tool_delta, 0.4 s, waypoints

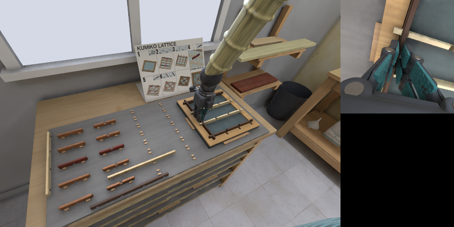R 187 565 535, 0 100 0, 90 0 44, 7. Base. Camera 621, 6 72 69, 100 -8 0

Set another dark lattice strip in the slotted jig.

R500499500500500500515 B500500500
